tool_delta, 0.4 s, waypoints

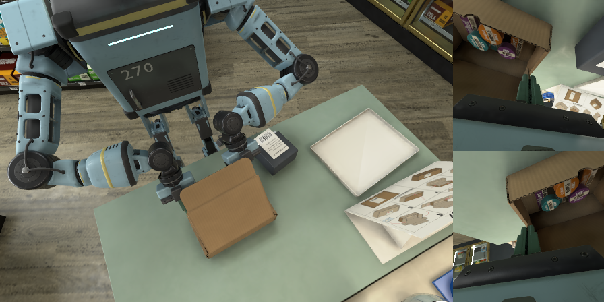R -169 789 209, 28 78 -56, 92 -5 39, 2. L 30 788 317, 33 78 -54, 82 5 58, 2. Base. Camera 1703, -6 88 47, 100 7 0

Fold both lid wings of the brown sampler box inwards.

R508496507501499499498 L508503509499500502498 B500500500
